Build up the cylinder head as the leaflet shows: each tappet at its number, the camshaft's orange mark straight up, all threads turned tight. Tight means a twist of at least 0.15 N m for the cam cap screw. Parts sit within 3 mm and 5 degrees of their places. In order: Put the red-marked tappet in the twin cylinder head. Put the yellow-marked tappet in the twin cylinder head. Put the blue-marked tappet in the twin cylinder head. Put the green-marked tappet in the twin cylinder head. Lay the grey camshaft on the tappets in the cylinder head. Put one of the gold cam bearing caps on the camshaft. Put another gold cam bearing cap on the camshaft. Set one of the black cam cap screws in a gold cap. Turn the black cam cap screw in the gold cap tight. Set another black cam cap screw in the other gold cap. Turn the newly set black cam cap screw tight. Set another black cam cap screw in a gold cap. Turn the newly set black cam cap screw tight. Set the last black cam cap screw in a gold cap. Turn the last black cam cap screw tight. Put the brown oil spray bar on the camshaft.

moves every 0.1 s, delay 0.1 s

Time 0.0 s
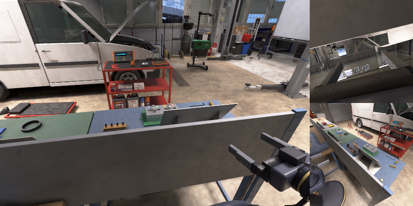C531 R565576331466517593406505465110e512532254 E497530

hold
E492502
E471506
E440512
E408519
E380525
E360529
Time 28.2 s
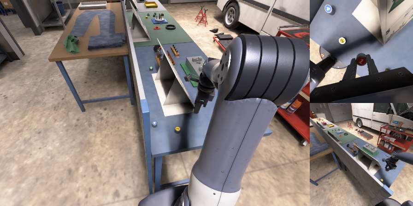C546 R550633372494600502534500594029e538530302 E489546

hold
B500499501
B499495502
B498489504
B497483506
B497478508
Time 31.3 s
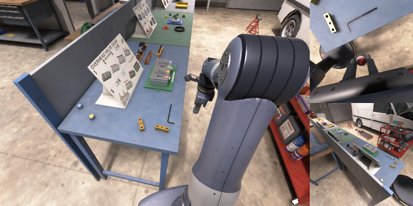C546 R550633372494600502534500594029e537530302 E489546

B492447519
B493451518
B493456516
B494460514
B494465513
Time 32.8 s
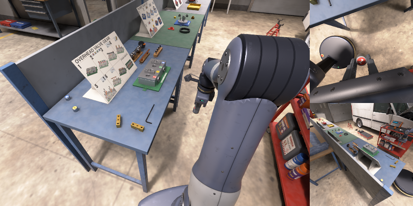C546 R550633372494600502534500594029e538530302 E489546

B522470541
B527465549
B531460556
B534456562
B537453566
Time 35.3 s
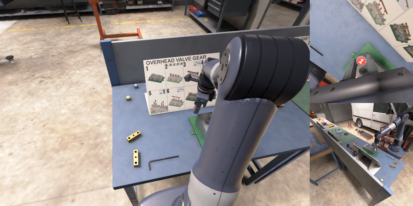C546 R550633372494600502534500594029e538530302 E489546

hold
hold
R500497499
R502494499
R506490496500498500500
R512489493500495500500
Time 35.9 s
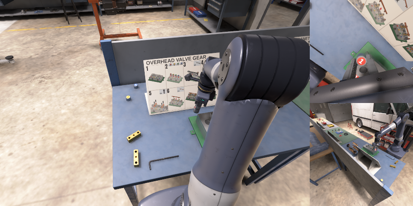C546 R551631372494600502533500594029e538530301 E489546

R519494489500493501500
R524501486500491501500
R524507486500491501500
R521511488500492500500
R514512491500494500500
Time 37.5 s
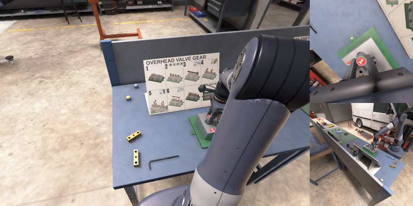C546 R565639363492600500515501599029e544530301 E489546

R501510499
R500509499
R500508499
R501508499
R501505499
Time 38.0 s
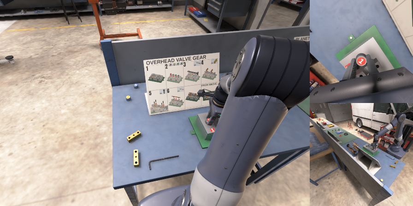C546 R565644362492600501515500599029e545531303 E489546

R501503499
hold
hold
R500499500
hold
hold
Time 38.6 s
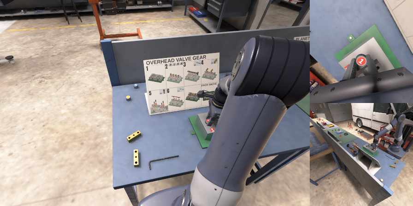C546 R565645363492600500515501599029e545532304 E489546

hold
R500500499500500500510
R500500499500500500507
hold
hold
hold
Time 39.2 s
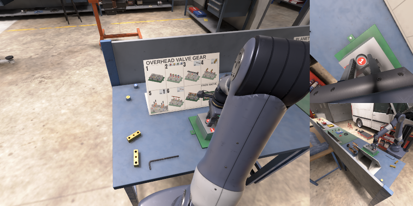C546 R565645362492600500515501599036e545532304 E489546

R501497500
R501493499
R500486499
R500478500
R496473499
R491471498501502500500
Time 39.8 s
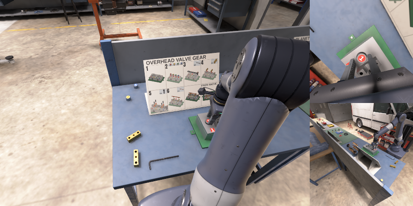C546 R565638362492600501515501599036e543529299 E489546

R478473499502504501500
R465478500502507501500
R453484503502510502500
R443488506503514503513
R439492511504516504500
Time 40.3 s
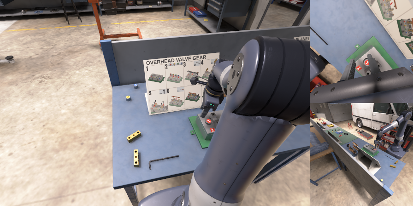C546 R551627363492600505525498597036e537526290 E489546

R437494514504517504500
R437497518504518505500
R437499521505519506500
R440502524505519506500
R439504526504519506500
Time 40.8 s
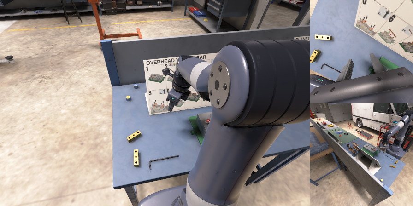C546 R518624372489598516555493583049e530526289 E489546

R441507529504518507500
R443509531504518507500
R445511533504517507500
R446514535504516508500
R450518538503513507500
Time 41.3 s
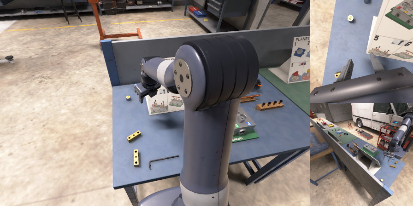C546 R484629390486595529582495557049e517533306 E489546

R455521540503510505500
R460526541502507504500
R464529543502505503500
R474529538
R482528531
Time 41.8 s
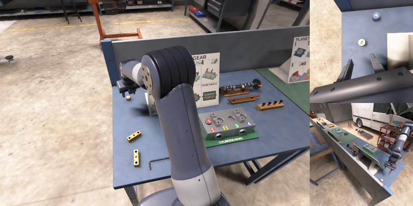C546 R462641411484593534590499544049e503549326 E489546

R491521520
R496514511
R500506504
hold
hold
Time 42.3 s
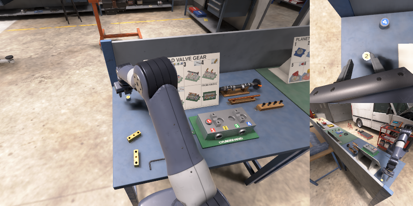C546 R458650419484592535590499544049e500556332 E489546

hold
hold
R501499500
R502499500
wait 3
R502501500
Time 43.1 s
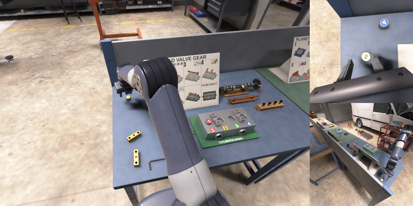C546 R458650419483592535590499544049e500556332 E489546

R504504502
R506509504
R506513505
R505514504
R504513503500501500500
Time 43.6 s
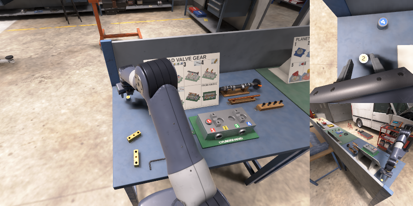C546 R460654421483592535590500544049e500558334 E489546

R503509501
R501504499
R501501499
R501500499
R501499499500500501460
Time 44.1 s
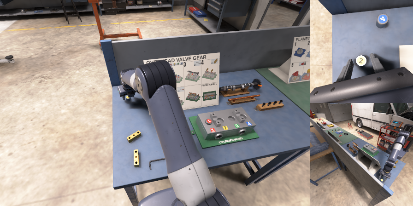C546 R461658422484592535590500543049e500561336 E489546

R501499499500500501460
R501499499500500500460
R501499499500500500461
hold
hold
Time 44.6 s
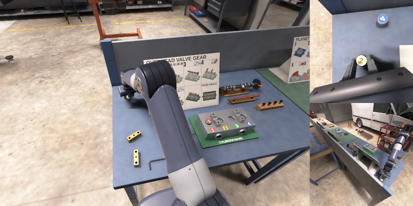C546 R461658422483592535590500543029e500561336 E489546

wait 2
R501496499
R501492496
R503486488499502500500
R505481479499505500500
R511477468498509500500
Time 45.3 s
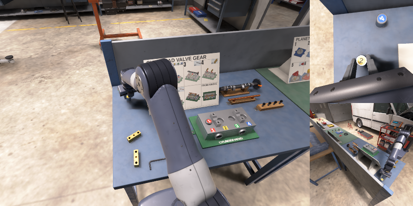C546 R462655419484593534591500541029e501555331 E489546

R516475459496512500500
R524474456495515500500
R532474455495518500500
R540476460496519500500
R547477464496521499500
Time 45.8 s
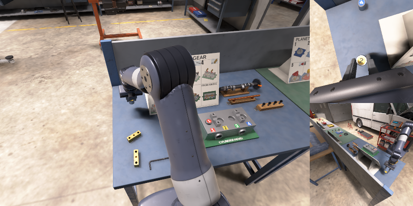C546 R473642397492595532599503516029e510538313 E489546

R552479471496522499500
R555481476496523499500
R560483480497524499500
R561486484497524498500
R562488488498524498500
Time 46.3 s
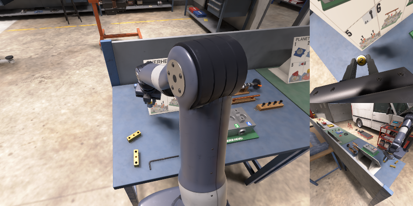C546 R502632383506596527597502474029e521529299 E489546

R564489490499525498500
R564491492500524497500
R565493492501524497500
R565495492502523497500
R565497492502522497500
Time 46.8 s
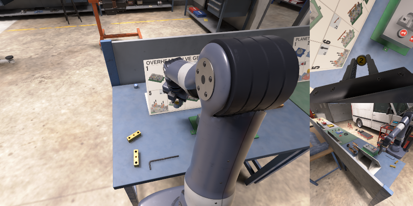C546 R535627377520596521576499435029e530527293 E489546

R564499492502521496500
R563501490502520496500
R561504488503518497500
R558506485503516497500
R549508485503513497500
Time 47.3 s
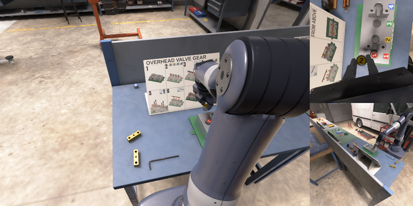C546 R568628371531594516548499412029e536527293 E489546

R539509487502510497500
R524508491501506498500
R512506495
R505503498
hold
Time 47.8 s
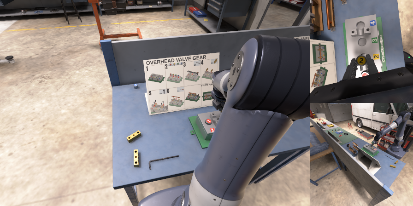C546 R582632366536592514536500407029e539528294 E489546

hold
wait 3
R499500500
hold
hold
hold
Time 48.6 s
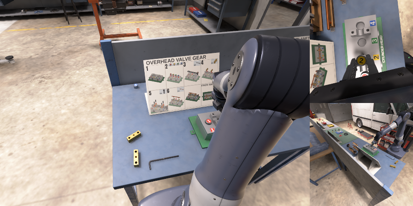C546 R582632366536592514537500407029e539528294 E489546

R500502499
R500505499
R500510500
R500513499500500499500
R500514499
R500513499
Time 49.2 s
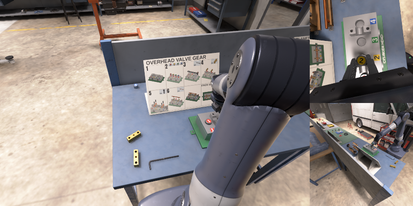C546 R582637366537592514537499407029e540529298 E489546

R500511500
R500510499
R500509499
R500508499
R500505499
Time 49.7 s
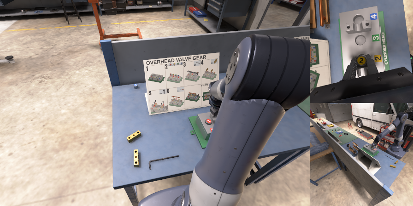C546 R582643366537592514537500407029e541530301 E489546

R500503499
hold
hold
R500501499500500500510
R500501499500500500507
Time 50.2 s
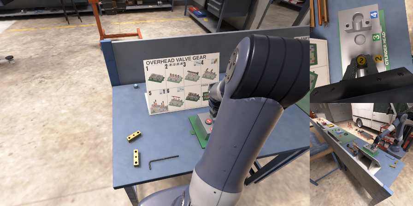C546 R582644366537592514537500407029e541530302 E489546

hold
hold
R501498500
R501494500
R500488500
R499481500
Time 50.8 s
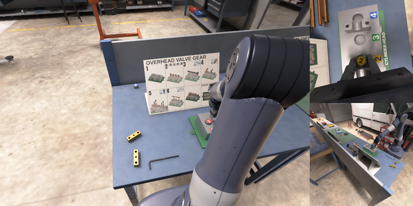C546 R582643366537592514537500407036e541530301 E489546

R496475499
R491471499
R481471499
R468475500
R456478502500500500513
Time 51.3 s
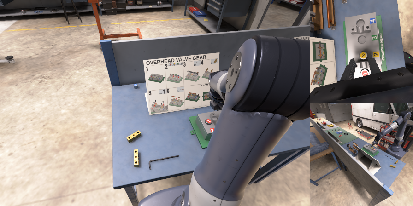C546 R576629366537592514537500407036e536526290 E489546

R447481506
R443483510499500501500
R440484514
R440486516
R440489518
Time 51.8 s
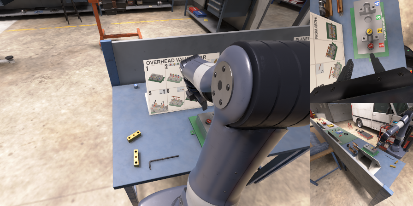C546 R550620370537592514537499407049e530526288 E489546

R440490520
R441492522500498501500
R441493525501494501500
R443495527502490500500
R443497530502486500500
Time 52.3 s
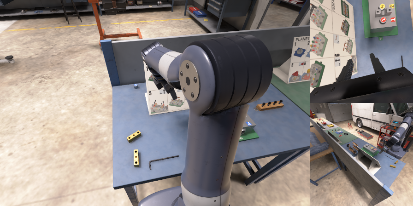C546 R515614383536592517542500409049e519530301 E489546

R444499533503482500500
R446501536504479499500
R449504538505478498500
R451509541505477497500
R455513544506477496500
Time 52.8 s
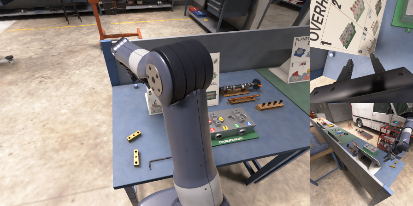C546 R486615402530589534570503429049e506539313 E489546

R460517547506478496500
R467522549506480496500
R476527551505483496500
R485533551504487496500
R495536549503492498500
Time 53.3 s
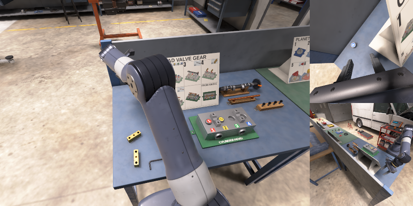C546 R469624426523584549590501456049e496553327 E489546

R503539546503496499500
R509539541
R511536533501499500500
R510527522
R508517512
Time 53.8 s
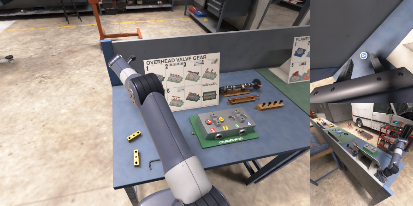C546 R469646449521582553593500463049e493581345 E489546

R505508505
hold
hold
hold
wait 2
R502498499
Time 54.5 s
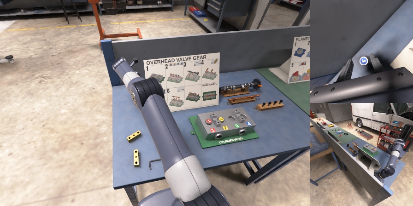C546 R471649452521582553593500464049e493583346 E489546

hold
hold
hold
R501502499
R501505499
R502510500
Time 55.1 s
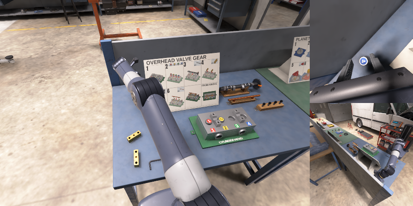C546 R471649452521582553593500464049e494582346 E489546

R502512500
R502513500
R501512499
R501509499
R501504499
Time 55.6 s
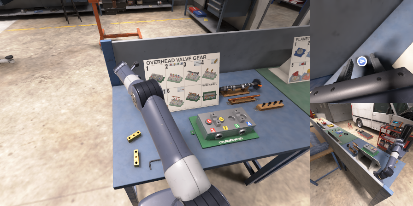C546 R471657452521582553593500464049e493586347 E489546

R501501499
hold
hold
R501499499500500500460
R501499499500500500460
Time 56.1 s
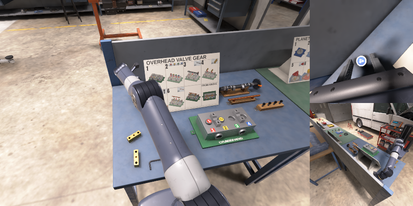C546 R471658452521582553593500464048e493586347 E489546

R501499500500500500460
R501499500500500500466
hold
hold
R501499499
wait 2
R501496498
R500492495
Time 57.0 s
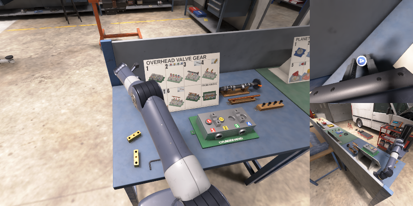C546 R471657452521582553593500464029e493586347 E489546

R498487486
R496483476
R494480463
R492479451
R495479445
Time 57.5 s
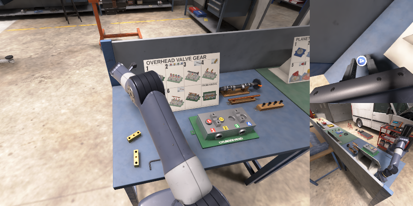C546 R469650439521582554593500464029e493572340 E489546

R498479442
R505478443
R511477444499501500500
R520476447499502500500
R529476452499503500500
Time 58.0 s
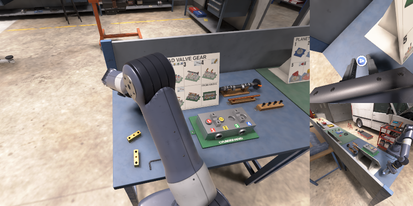C546 R470639409521582554593500464029e496548320 E489546

R538476457498505501500
R544478463498507501500
R550481471498509501500
R556482477498511501500
R560484482497512501500
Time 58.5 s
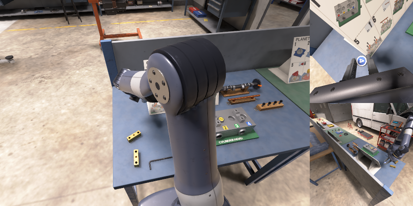C546 R495627388526584549587501451029e514530299 E489546

R562486486497513501500
R563488490498514501500
R564490493498514501500
R565492495499515500500
R565493496499515499500
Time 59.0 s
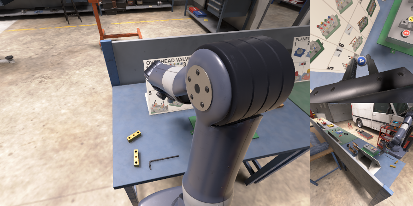C546 R528621382534586538572501431029e526526291 E489546

R564495497499515499500
R564496499499515499500
R565498499500515498500
R566500499500516498500
R565502498501515498500
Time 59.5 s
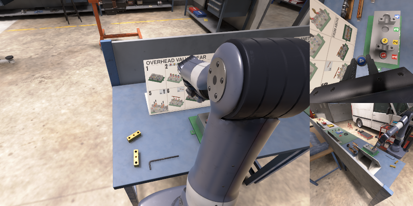C546 R562620380545586525550499414029e532527293 E489546

R564504497501514498500
R564507496501513497500
R565509494501513497500
R562512491501512497500
R559514489501510497500
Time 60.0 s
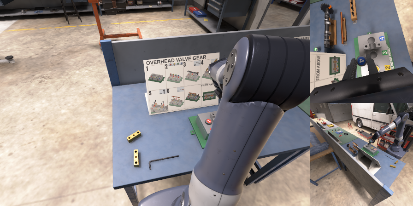C546 R596624376553584515528499404029e541530301 E489546

R548516489501508497500
R537515490501506498500
R524512493501504499500
R513507496
R505503498500501499500
